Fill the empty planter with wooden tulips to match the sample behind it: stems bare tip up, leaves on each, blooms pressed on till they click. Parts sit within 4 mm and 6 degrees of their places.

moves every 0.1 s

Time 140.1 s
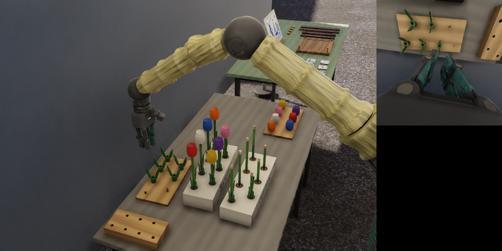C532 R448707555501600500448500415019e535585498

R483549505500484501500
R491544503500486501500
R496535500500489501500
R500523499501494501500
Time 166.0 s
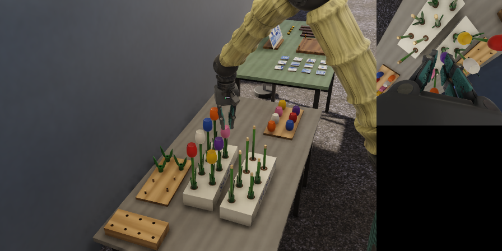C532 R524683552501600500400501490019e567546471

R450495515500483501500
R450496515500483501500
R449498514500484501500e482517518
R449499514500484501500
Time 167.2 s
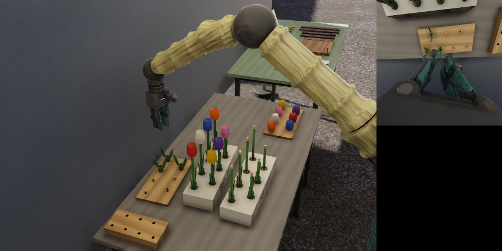C532 R461694571502600500434501425019e541578500

R470540508500484502500
R477545507500484502500e482537517
R484549505500484501500e484536515
R489549502501484501500
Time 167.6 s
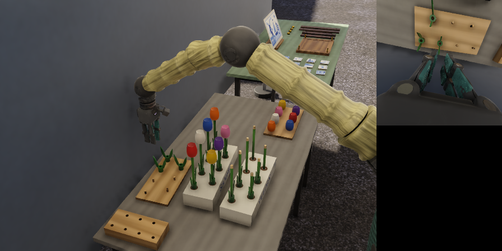C532 R452714574501600500454500411019e533594508

R495541501501487501500
R499531500500491501500
R501520499500495501500
R501513499
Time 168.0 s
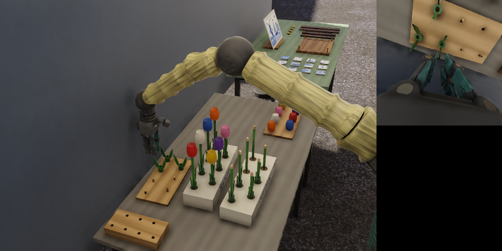C532 R451727574501600500465500406019e530603512

R501506499
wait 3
R500499499
hold
hold
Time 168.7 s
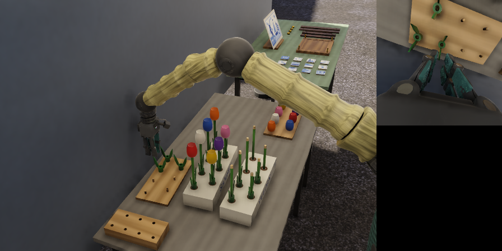C532 R451728574500600500465500406019e530604512

R497503500
R495507501
R495512502
R496514501
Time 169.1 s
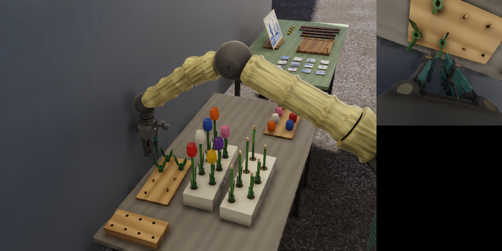C532 R449731575500600500465500406019e529607513

R498512500
R500507499
R501503499
hold
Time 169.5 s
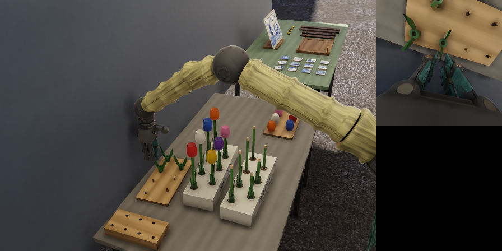C532 R449735575500600500465500406019e528610513

R501499500500501500481
hold
R500499499
hold
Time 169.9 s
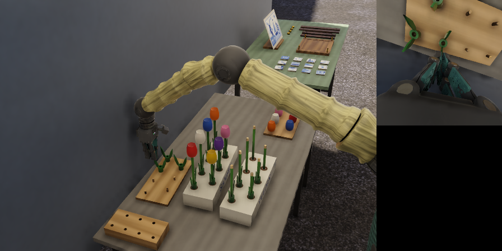C532 R449735575500600500464500407003e528610513

hold
hold
R501491500
R500482500
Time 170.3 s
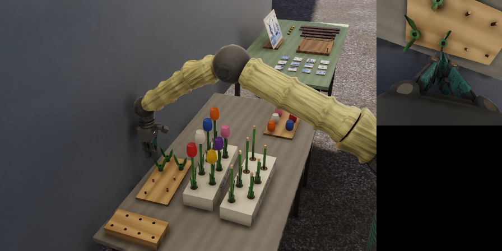C532 R449733575500600500464500407003e528610513

R500471499500504500500
R501463498500508500500
R503454498500513500500
R507448498500516500500
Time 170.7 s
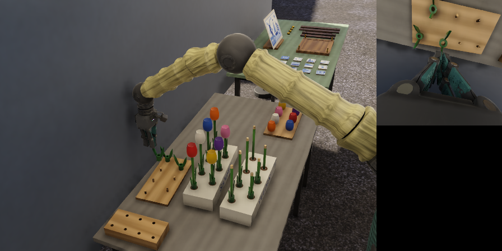C532 R449716575500600500451500413003e531600510

R511445497500517499500
R514446496500518499500
R519448496500518499500e513466479
R524450496500518499500
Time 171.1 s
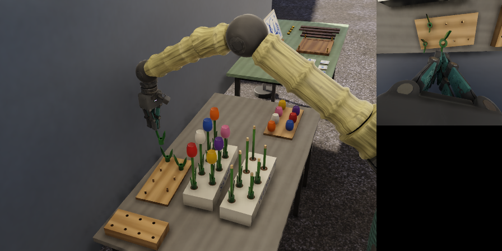C532 R457693573500600500430500429003e537585503

R530454494500518499500
R535458493500518500500
R540462492500518499500
R544466492500518499500
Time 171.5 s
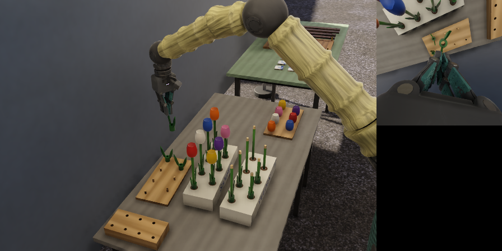C532 R472675571499600500413500450003e547568493

R547472491500518499500
R550477491500518499500
R552482491500518499500
R553485490499518499500e520477474
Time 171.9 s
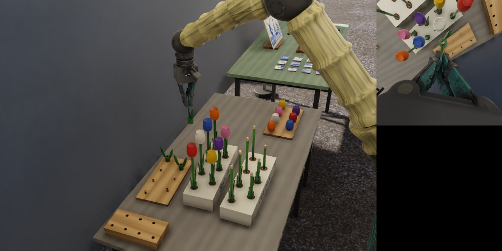C532 R494666567499600501403499476003e558555483

R554488490499518499500
R554491490500518499500
R554493490500518499500
R554495490500517499500
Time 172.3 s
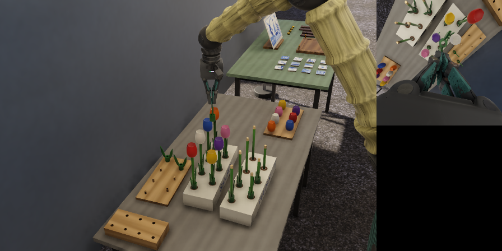C532 R517662563499600500400499503003e567546472

R552499491500516499500
R548503491500516499500
R542507492500514499500
R536511494500512499500
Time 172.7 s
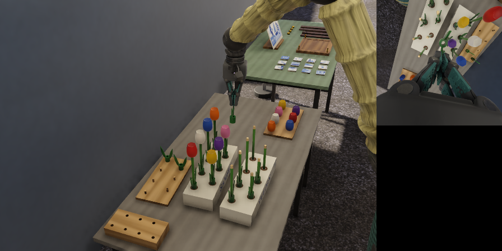C532 R537664559499600501403499524003e574541465

R529516495499511499500
R522520496499511499500
R515524497500510499500
R508526498501508499500
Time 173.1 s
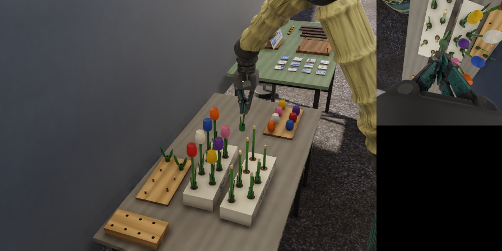C532 R545673558500600500408500539003e573542466

R503520499500505500500
R501513499500502500500
R501506500
hold
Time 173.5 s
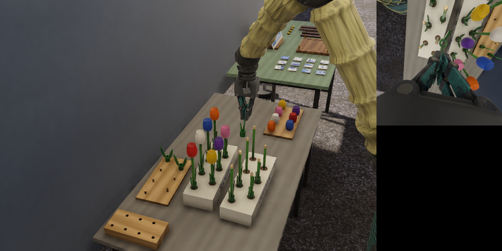C532 R546679558500600500409500542003e570544468

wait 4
R500500499
hold
hold
hold
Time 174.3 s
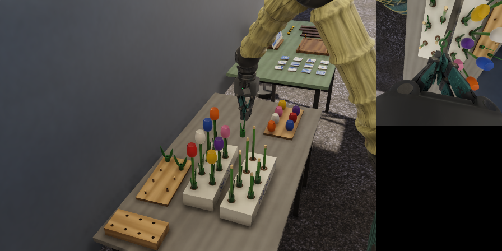C532 R546679558500600500409500542003e570544468

R502500500
R504500500
R505500500
R506501500
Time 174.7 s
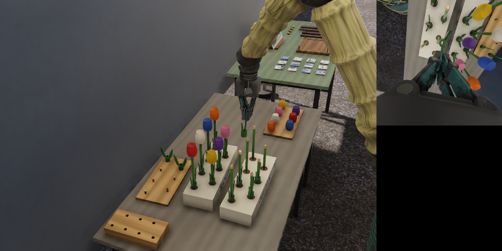C532 R547679558500600500409500542003e571544469

R506501500
R506501500
R505502500
R505502500
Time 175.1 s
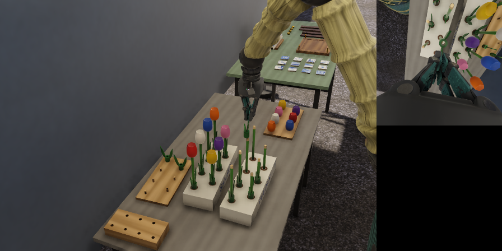C532 R550680558500600500409500542003e572543470

R504503500
R502504499e498502501
R501504499e497503501
R500505500e497502502
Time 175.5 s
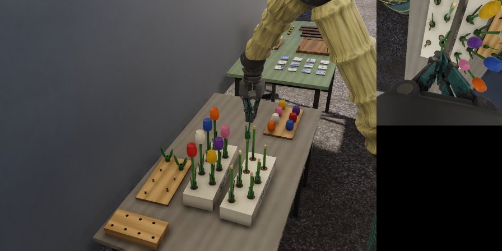C532 R551682558500600500409500542003e571544471

R500505500
R500505500
R500503499
hold
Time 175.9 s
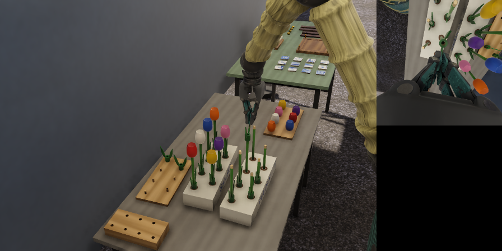C532 R551684558500600500409500542003e571544472

hold
hold
R501506500
R501514500
R500524500
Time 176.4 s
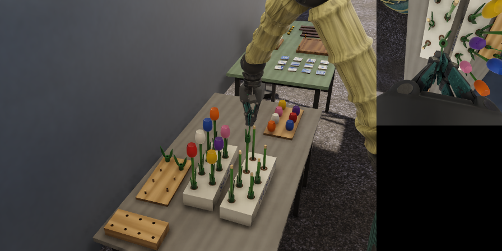C532 R551686558500600500409500542003e570545474

R500531500
R500534499
R501534499
R501533499
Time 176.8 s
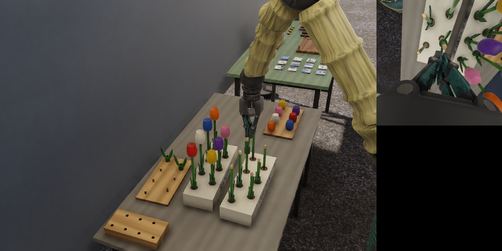C532 R551701558501600500409500542003e566550484

R500533499
R500533500
R500532500
R500527499
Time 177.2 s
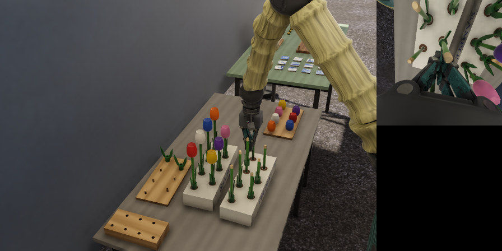C532 R551716558500600500409500542003e563556495

R500521499
R501514499
R500508499
R500503499
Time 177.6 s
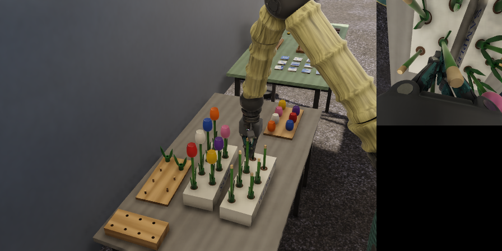C532 R551723558500600500409500542003e562560501

hold
hold
R500500500500500500513
hold
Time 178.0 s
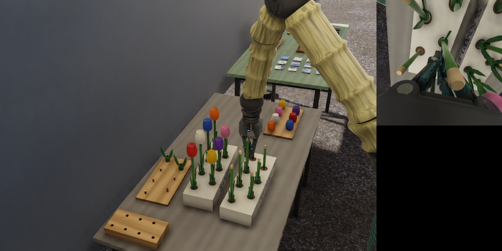C532 R551723558500600500409500542010e562560502

hold
hold
hold
hold
R500491499
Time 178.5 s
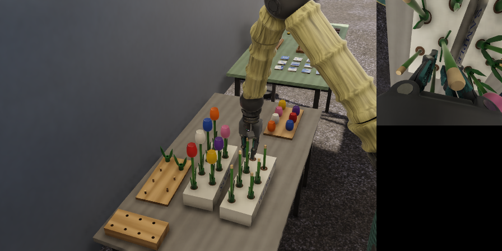C532 R551723558500600500409500542019e562560502

R500482499
R500472499
R501464499
R501454500
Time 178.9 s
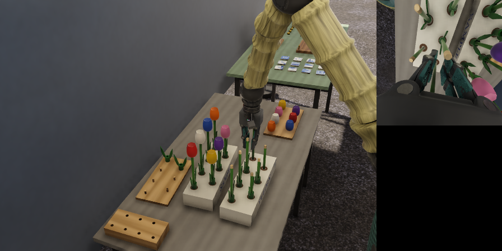C532 R551709558500600500409500542019e564554493

R500448500500499500500
R498446500500493500500
R495448500500488500500
R488452502499484500500
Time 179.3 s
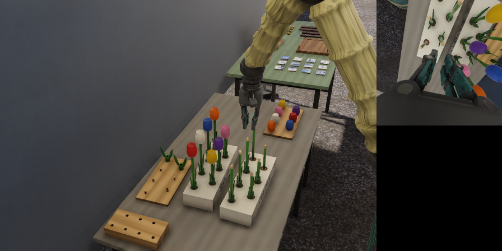C532 R550689558499600501406499533019e572545478

R480457505499482499500
R469466508500481499500e504496492
R460476509500480500500e497502501
R454488509500480500500e492506511
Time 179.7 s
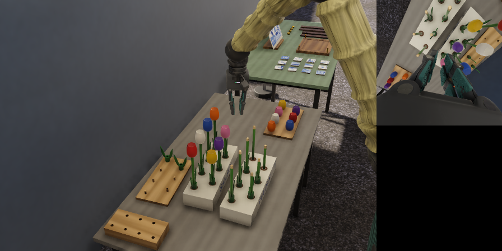C532 R535673562500600500400500502019e575542474

R452497510500481500500e489509518
R451503511500481501500e486512522
R451508510500481501500
R452512510500481501500
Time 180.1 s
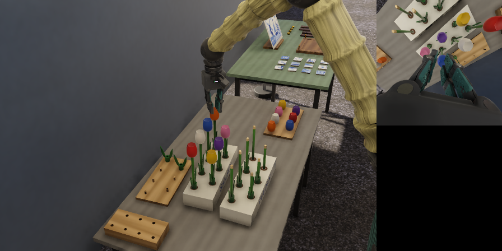C532 R514675566501600500404501474019e568548482

R453515510500481501500
R455518510500481501500
R456521509500481501500
R458526508500480501500
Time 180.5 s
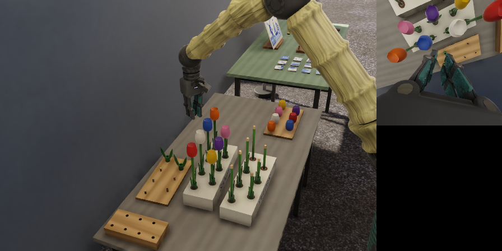C532 R494683571501600499415500447019e560557493

R461530508501480501500
R465534508501481501500
R469538507500481501500
R474542505500481501500
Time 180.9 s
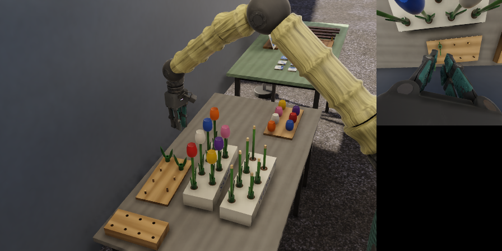C532 R479698574501600500434501425019e551570505

R480545504500481501500
R485547502500481501500
R490547501500482501500
R495541501500485502500
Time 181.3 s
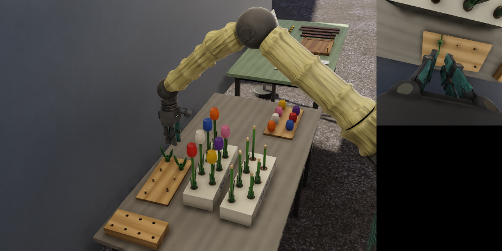C532 R473718576501600500457500410019e545584514

R499532500500488501500
R501522499
R501513499501498501500
R501506499
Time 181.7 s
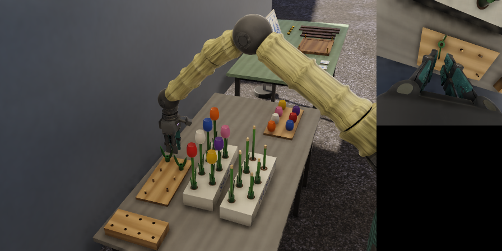C532 R473727576500600500465500406019e543590518

hold
hold
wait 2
R498504500
R495509501
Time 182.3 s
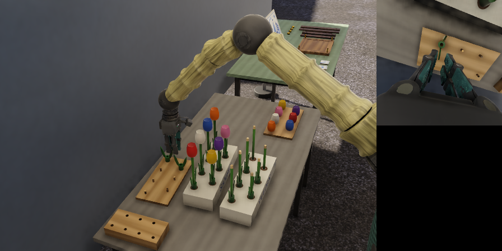C532 R473728576500600500465500406019e543590519

R495514502
R496515502
R498513501
R499508499
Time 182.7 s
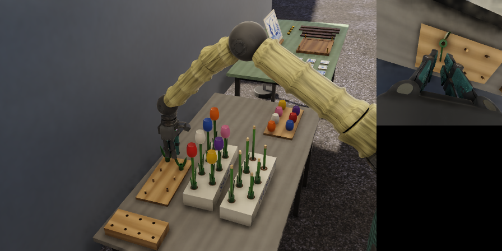C532 R471734577500600500465500406019e540596520

R500503499
hold
R501499500500500500481
hold
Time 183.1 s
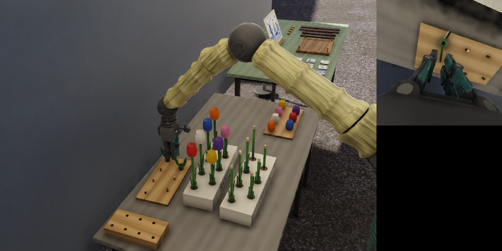C532 R471735577500600500465500406017e540596520

R500499499
hold
hold
hold
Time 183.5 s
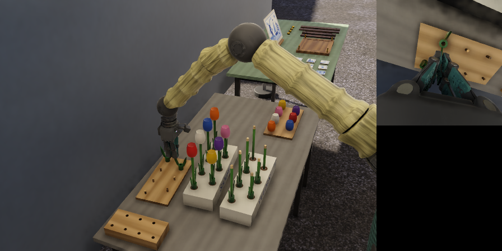C532 R471735577500600500465500406003e540596520

R500492499
R500483499
R501473499
R501465499500501500500
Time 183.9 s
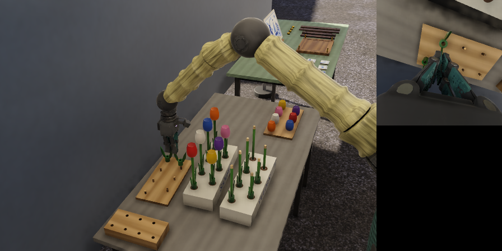C532 R471727577500600500465500406003e542592519

R500456499500503500500
R500449500500506500500
R502446499500512499500e509473481
R504446498500516499500e508474477
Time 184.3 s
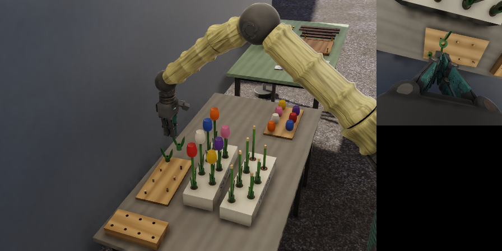C532 R471708577499600500455500411003e547581514

R507447498500518499500e509474477
R510448498500518500500e511474478
R514448497500518500500
R519450496500518499500
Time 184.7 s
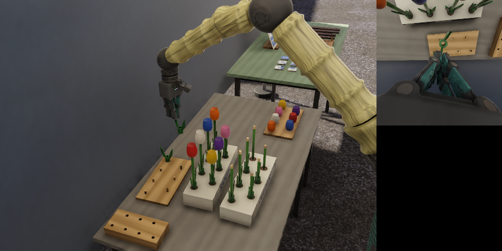C532 R477683576499600500430500428003e552569504

R526454495499518499500
R532459494499518500500
R540467494500518500500
R546475492500518499500
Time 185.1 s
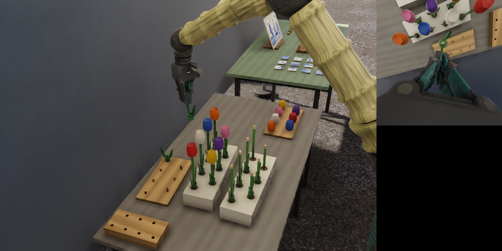C532 R492666573499600500414499450003e562556494

R549485491500518499500
R551494491500518499500
R553502492500518499500
R553507492499518499500
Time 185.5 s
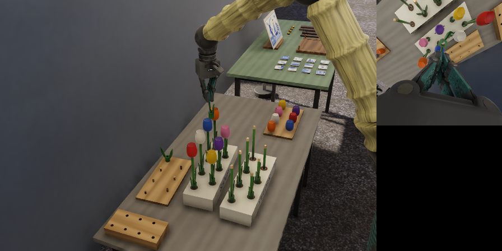C532 R514665570499600500403499475003e572547484

R552511491499518499500
R552513491500518499500e507492483
R551514491500518499500
R550515491500518499500
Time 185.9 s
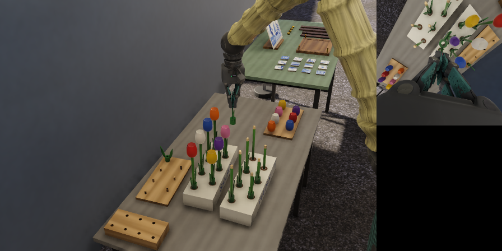C532 R536670566499600500400499502003e577542478

R548516492500517499500
R546517493500516499500
R541518493500515499500
R535518494500513499500
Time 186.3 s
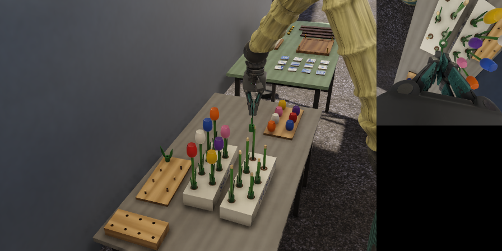C532 R553677563499600500403499523003e580540476

R528518495500512499500
R523519496500510499500
R516520497500508500500
R509520498500507500500
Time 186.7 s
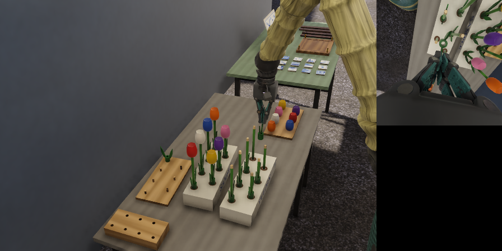C532 R563685561500600500408500538003e580541480

R504516499
R501512499
R500506500500501500500
hold
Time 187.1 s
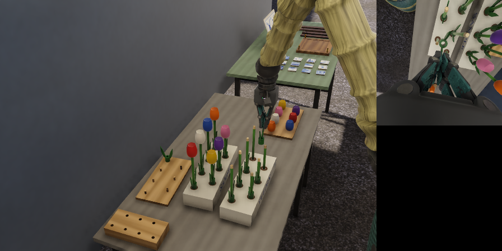C532 R564691561500600500409500542003e578543483

R500499499
hold
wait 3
R501499500
R503500500
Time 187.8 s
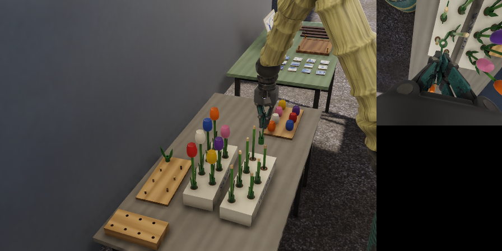C532 R565691561500600500409500542003e578543483

R505501500
R506501501
R506501501
R506501500
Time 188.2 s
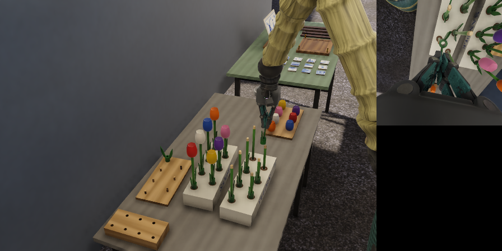C532 R567692562500600500409500542003e579543484

R505502500
R505503500
R504504500
R502504500
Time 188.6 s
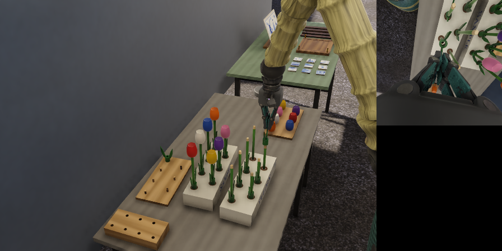C532 R569693562500600500409500542003e580543486

R500505499
R499505499
R500505500500499500500
R500503500
